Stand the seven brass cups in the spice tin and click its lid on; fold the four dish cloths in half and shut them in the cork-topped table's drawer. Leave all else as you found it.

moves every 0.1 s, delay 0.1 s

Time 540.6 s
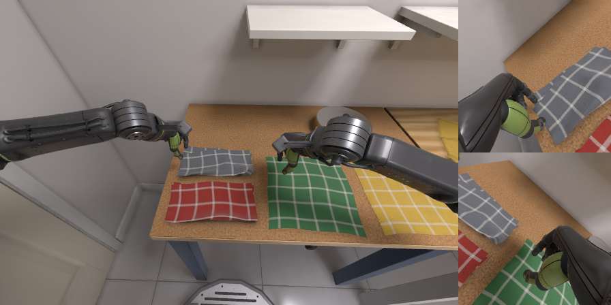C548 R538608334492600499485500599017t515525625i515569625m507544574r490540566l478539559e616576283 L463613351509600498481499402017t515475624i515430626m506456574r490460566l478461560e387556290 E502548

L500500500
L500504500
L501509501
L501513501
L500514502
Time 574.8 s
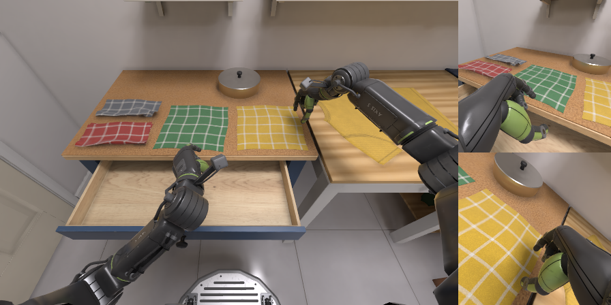C550 R563614390491600499482499598035t515512625i515581625m507544574r490540566l478539559e603574298 L483612339535574558564526428035t515488624i515419625m506457574r490460566l478461560e429628260 E500550

R499499499 L512491524493513509500e503485539
L513491525493513509500e505483537
L513493525493513509500e506482533
R500499500 L513494524493512508500e504480532
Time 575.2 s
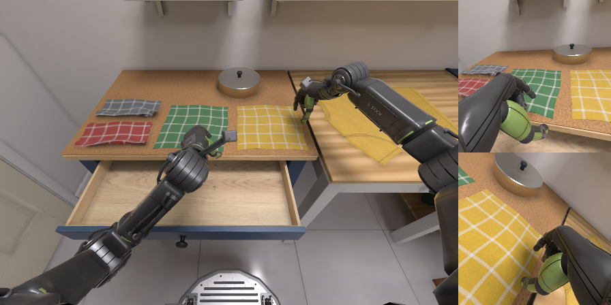C550 R563614390491600499482499598035t515512625i515581625m507544574r490540566l478539559e603574298 L489610349535584542545524414035t515488624i515419625m506457574r490460566l478461560e431621276 E500550

L513496523494511507500e502479531
L513497523495511507500e504480528
L514499524495511507500e505479526
L515500524494511507500e503474528
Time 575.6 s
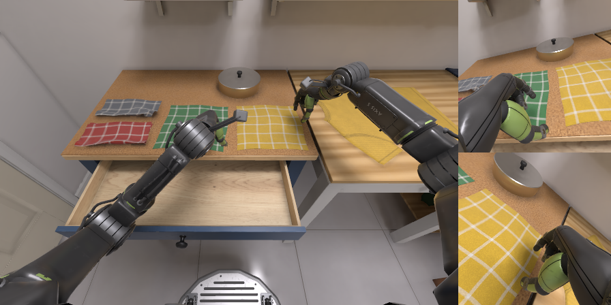C550 R563614390491600499482500598035t515512625i515581625m507544574r490540566l478539559e603574298 L494609358531590530530521407035t515488624i515419625m506457574r490460566l478461560e431614285 E500550

L515501526494510507500e505472527
L515502527495510507500e511475523
L516502527495510507500
L517503526495511507500
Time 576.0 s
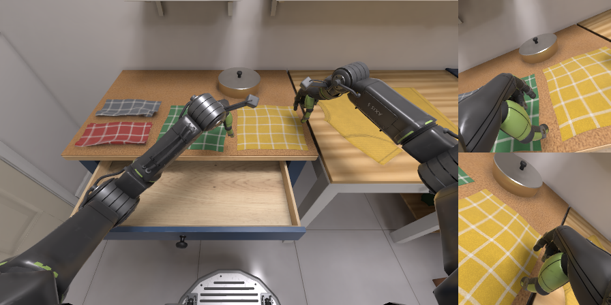C551 R563614390491600499482499598035t515512625i515581625m507544574r490540566l478539559e603574298 L501611371524596515511513401035t515488624i515419625m506457574r490460566l478461560e436601298 E500550

R500499499 L517503527495511507500
L516503527495510507500
L516503526495510507500
L515503524496509507500
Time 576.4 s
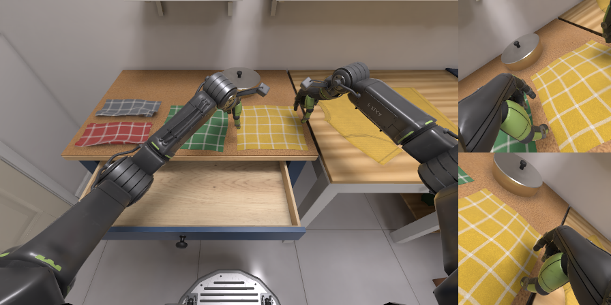C551 R563614390491600499482499598035t515512625i515581625m507544574r490540566l478539559e603574298 L508613382515599503494504400035t515488624i515419625m506457574r490460566l478461560e446590306 E500550

L513503520496508506500e523469512
L510502515497506504500e517471510
L506500511499504502500e513479506
R498498500 L503500506499502501500e510487503
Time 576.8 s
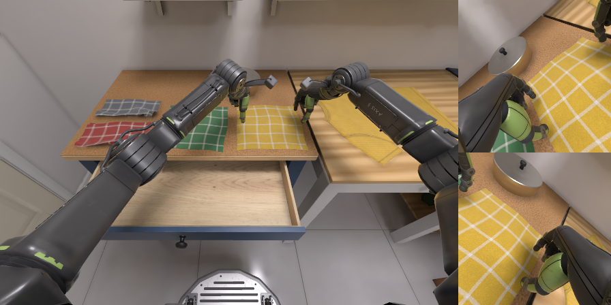C551 R563614390491600499482499598035t515512625i515581625m507544574r490540566l478539559e603574298 L512614389509600497485499401035t515488624i515419625m506457574r490460566l478461560e453581309 E500550

L501499501500501501500
R499499499 L499499499
hold
hold
hold
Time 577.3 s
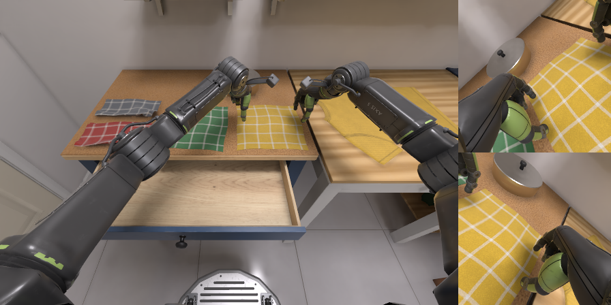C551 R563614390491600499482499598035t515512625i515581625m507544574r490540566l478539559e603574298 L513614390508600497483498401035t515488624i515419625m506457574r490460566l478461560e455577310 E500550

R499504499 L499505499
R499509500 L499511499e500501499
R499513501 L499515500e499499500
R499514501 L498515500e499498501
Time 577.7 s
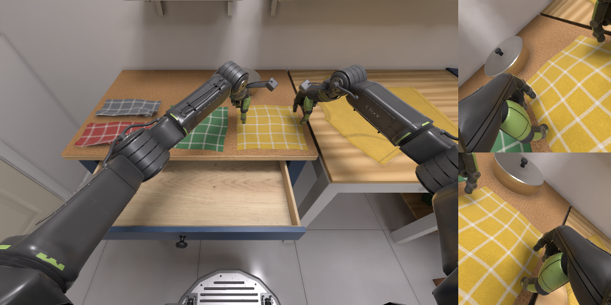C551 R563618391491600499482499598035t515512625i515581625m507544574r490540566l478539559e602575298 L513618391508600497483498401035t515488624i515419625m506457574r490460566l478461560e455578310 E500550

R499512500 L498513499e500499501
R499508500 L498508499e500499500
R499506499 L499506499e501499500
R499505499 L499505499e501498500
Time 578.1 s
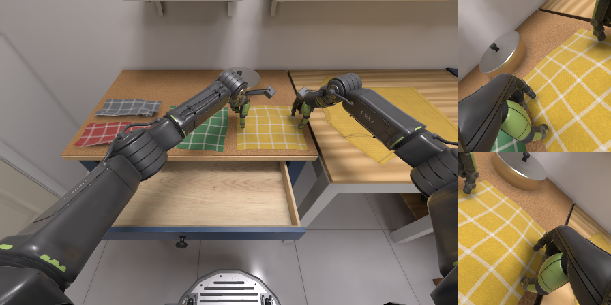C551 R563623391491600499482500598035t515512625i515581625m507544574r490540566l478539559e601577298 L513623391508600497484498401035t515488624i515419625m506457574r490460566l478461560e454578310 E500550

R499505499 L499505499e502498501
R499505499 L499505499e502498501
R499505499 L499505499e502499500
R499504499 L499504499e502499500
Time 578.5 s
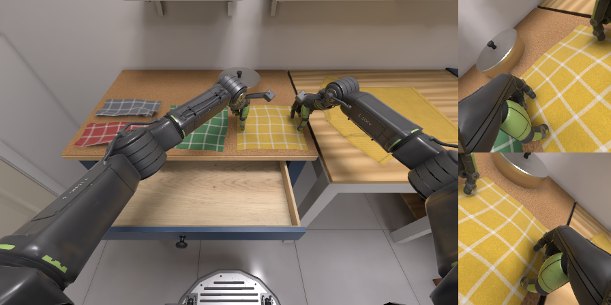C551 R563625391491600499482499598035t515512625i515581625m507544574r490540566l478539559e601578298 L513626391508600497484498401035t515488624i515419625m506457574r490460566l478461560e454577311 E500550

L499503498e502499500
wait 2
Rt501500500 L499499499
hold
L499500499
R499500499 L499501499i499500501
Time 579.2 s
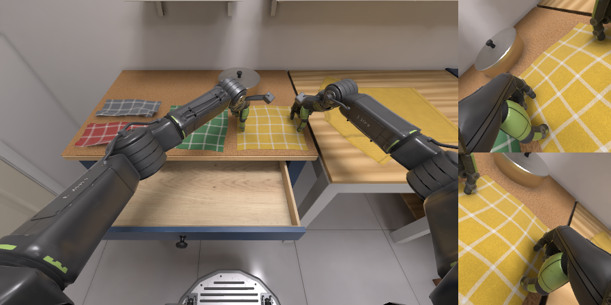C551 R563626391491600499482500598035t515512624i515581625m507544574r490540566l478539559e601579298 L513627391508600497484498401035t515488624i515419625m506457574r490460566l478461560e454577311 E500550

Le501497501
Rt501500500
L498502499
hold
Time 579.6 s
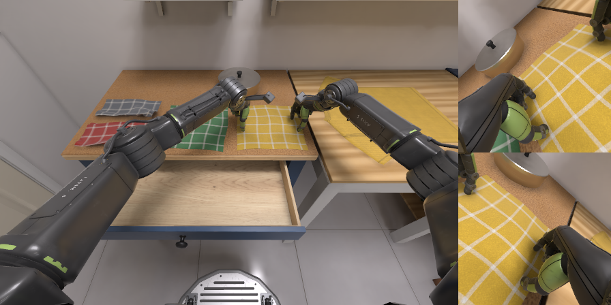C550 R563626392491600499482500598035t515512624i515581625m507544574r490540566l478539559e600578298 L513627391508600498483499401035t515488624i514420626m506457574r490460566l478461560e453576311 E500550

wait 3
Li501499499
Li501498499
hold
hold
Rt501505500i500495500 Lt500495501i500505501
Rt500505500
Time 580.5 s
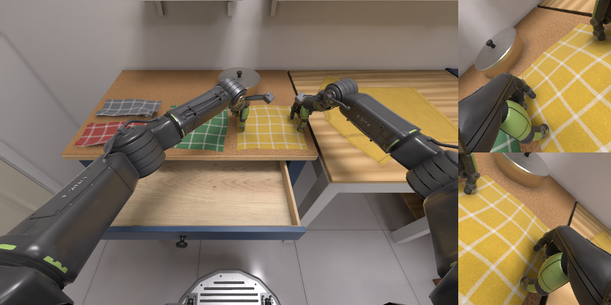C550 R563626392491600499482500598035t515512624i515581625m507544574r490540566l478539559e600578298 L513627391508600497484499401035t515488624i515419625m506457574r490460566l478461560e453576311 E500550

Ri500495500 Lt500495500
Rt500505500i500495500
Ri500495500 Lt500495500i500506500
Ri500495500 Lt500496500
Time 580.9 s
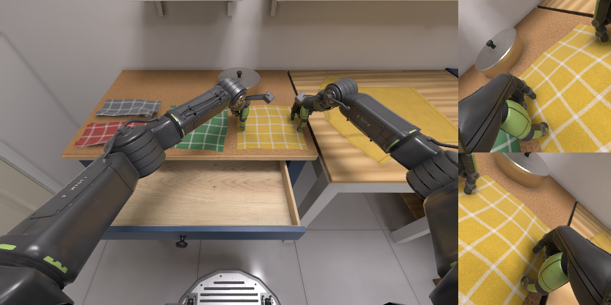C550 R563626391491600498482500598031t515513624i515574625m507544574r490540566l478539559e600578298 L513627392508600498484499401030t515484624i515420626m506457574r490460566l478461560e453576311 E500550

Rt501500500i500495500 Lt500496500
Ri500495500 Lt500496500i500501500
Ri500495500 Lt500496500i500501499
Rt500501500i500495500 Lt500496500
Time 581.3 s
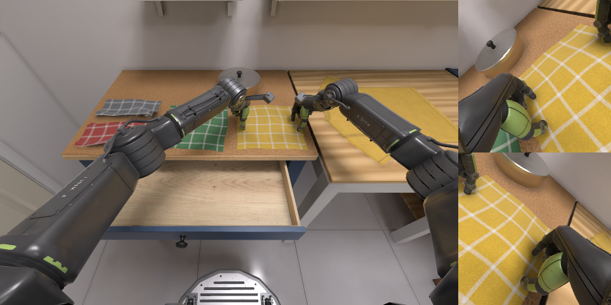C550 R563626392491600499482500598029t515513624i515568625m507544574r490540566l478539559e600578298 L513627392508600498483499401027t515480625i515420626m506457574r490460566l478461560e453576311 E500550

R499501499i500495500 Lt500495500
Ri500495500
Ri500495500 Lt499495499
Ri501494500 Lt499494499
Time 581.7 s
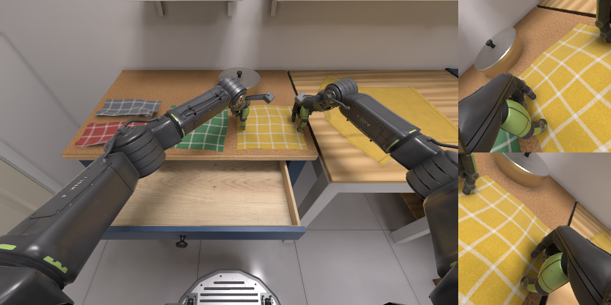C550 R563626392491600499482500598026t514513624i515563626m507544574r490540566l478539559e600578298 L513627391508600497483498401025t515479625i515421625m506457574r490460566l478461560e454576311 E500550

Ri501494500
Ri501492500 Lt500496499i501504500
Ri501491499 Lt501492498i501508499m500500498r500499498l500500498
Ri501491499 Lt501488498i501512499m500500497r500500497l501500497
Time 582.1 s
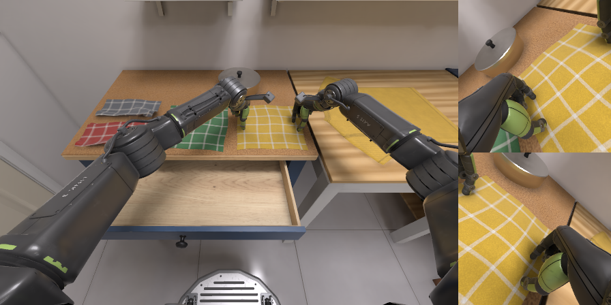C550 R563626392491600499482499598024t515513625i515560627m507544574r490540566l478539559e600578298 L513627391508600497484498401023t515477624i515421625m506457574r490460566l478461560e454576311 E500550

Rt501508499i502490497 Lm500500497
Rt501513499i502487496m500500497r500500498l501500498 Lt500493499i501510499m500500497r500500497l501499497
Rt501516498i503485494r500500497 Lt500495499i501509499m500500497r500500497e501497501
Rm500500497l501501497 Lt500496499i501509499m500500497l500500498
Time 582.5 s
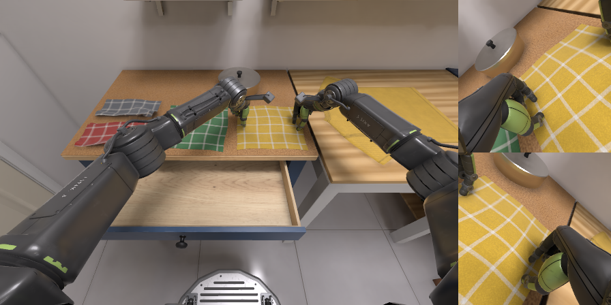C551 R563626391491600499482499598016t515517624i517551625m507544573r490540565l478539559e601579298 L513627391508600497484499401008t516466623i515429625m506457571r490460562l479461557e453576311 E500550

Rt500511498i501495498m500500497r500500497 Lt499504502i499496501m500500505r500500505l500501504
Rt499503501i498507504m499500503r500500503l500499503 Lt499504502i499494501
Rt499497501 Lt499503502
R499499499i499505502m500500504l500499503 L499499500500500500500t500499501
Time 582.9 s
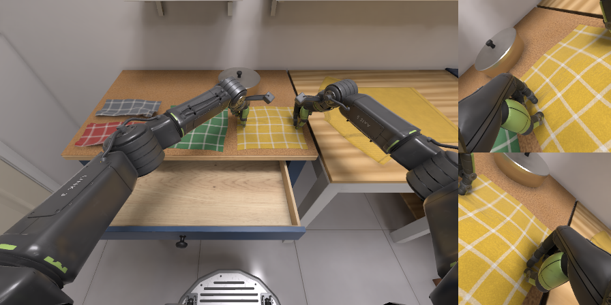C550 R563626391491600499482500598003t515527624i518546624m506543572r491540564l479539558e600579298 L513627391508600497484499401007t515466624i515431625m506457573r490460565l479461559e453575312 E500550

Ri500499500 L499499500t500498501
Rt500507500r500500499l500500499 Lt500497500
Rt501511499i501495498m500500497r500500497l500500498 Lt500495500
Rt501515497i502491496l501500497 Lt500494500
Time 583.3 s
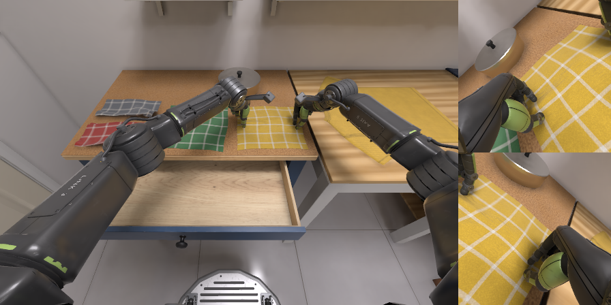C550 R563626391491600499482500598005t515526624i517548624m506543574r491540566l479539560e601579298 L513627391508600497484499401009t515466625i515427625m506457574r490460566l479461560e453575311 E500550

R500500500500500500500t501513497 Lt500512500
R500497500t500502499i499506502m500499500l501500500 L499498499t500529498i500492500
R499495500499500499500t500488501i497525504m500500502r499500502l500500501 L499496499t500533497e498496500
R499493500t499480501i496536503m500500503l500500502 L499493498t500528496e496492501
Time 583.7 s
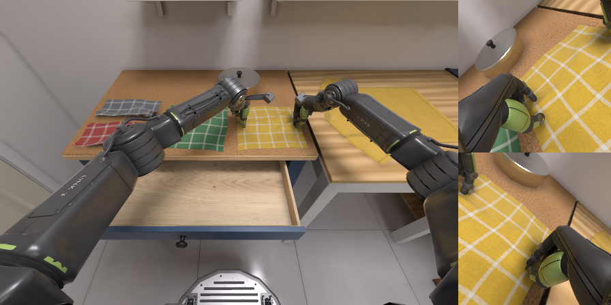C551 R563626391491600498482500598000t515533623i518547624m506543572r491540563l479539557e600578298 L513627391508600497484498401026t515481625i515423625m506457574r490460566l479461560e453575311 E500550

R499493499t500481501i498530500r500500502 L498492497t499505499e497493502
R500495498500499500500i499520498l500500501 Lt499494501
Ri500507499l500500501 Lt500489502
R499498499t500498500i500502500 Lt500494501
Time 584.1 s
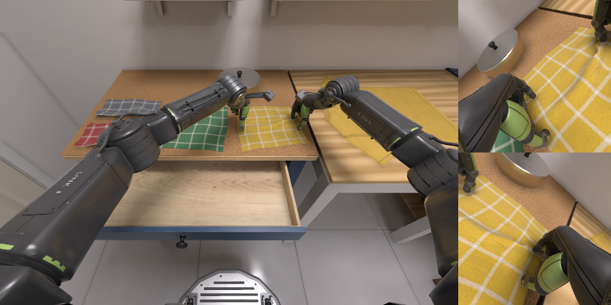C551 R563624391492600497481501598033t515514624i515580625m506543574r490540565l479539559e601577298 L513625391508600497484499401041t515494623i515419625m506457574r490460566l479461560e451573312 E500550

hold
Ri500499500
hold
hold
hold
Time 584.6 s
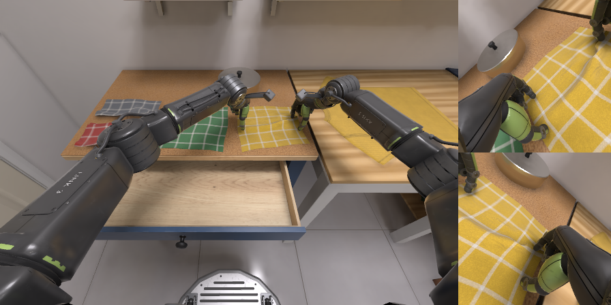C551 R563624391492600497481501598036t515512624i515582625m506543574r490540566l479539560e600577298 L513625391508600497484499401035t515488624i515419625m506457574r490460566l479461560e451573312 E500550

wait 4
L499498498
hold
L499499498
hold
L499499499
R499496500
R499493501
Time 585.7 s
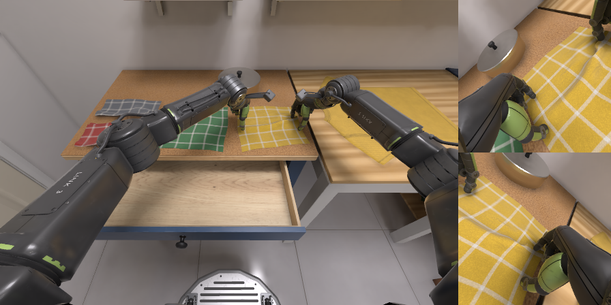C551 R563624391492600497481501598036t515512624i515582625m506543574r490540566l479539560e600577298 L513625390508600497484499401035t515488624i515419625m506457574r490460566l479461560e451573312 E500550

R499491503501500500500
R499492506503501500500
R499495508504501500500
R499498508504500501500
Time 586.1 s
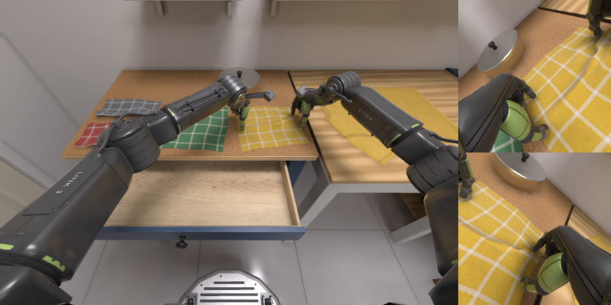C551 R563621394491600500482498598036t515512624i515581625m506543574r490540566l479539560e599576299 L513625390508600497484499401035t515488624i515419625m506457574r490460566l479461560e451573312 E500550

R499499507504500501500
R500501506504500500500
R500502504503500500500
R499503502502500500500
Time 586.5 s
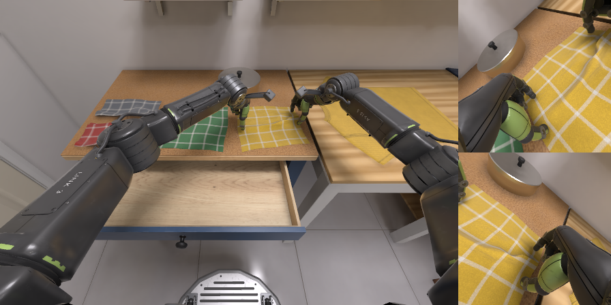C551 R563622397490599505481493598036t515512624i515581625m506543574r490540566l479539560e598577299 L513625390508600497484499401035t515488624i515419625m506457574r490460566l479461560e451573312 E500550

R499503501
R499504500501501500500
R499504499
R499504498
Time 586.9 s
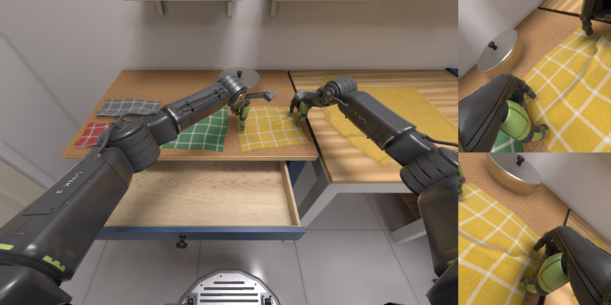C551 R563624398490599507482492598036t515512624i515581625m506543574r490540566l479539560e598578299 L513625390508600497484499401035t515488624i515419625m506457574r490460566l479461560e451573312 E500550

R499503498
R499501499
hold
R499500499
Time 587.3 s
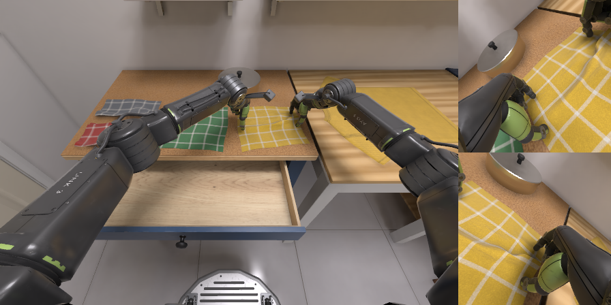C551 R563625398490599507482492598036t515512624i515581625m506543574r490540566l479539560e598579299 L513625391508600497484499401035t515488624i515419625m506457574r490460566l479461560e451573312 E500550

hold
R499500497
R499500494
R499500492
R499500492t500499500
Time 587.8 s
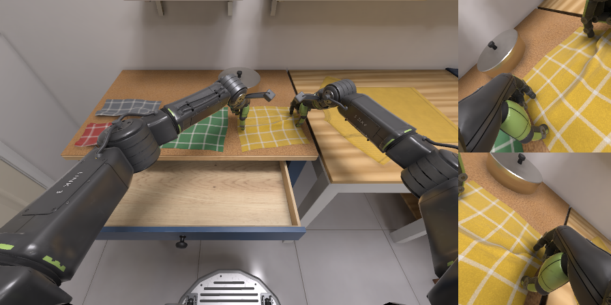C551 R563625396490599507482492598033t515515624i515581625m506543574r490540566l479539560e599579298 L513625390508600497484499401035t515488624i515419625m506457574r490460566l479461560e451573312 E500550

R499500491t500497500
R499500491
R499500491t500495500
R499500492
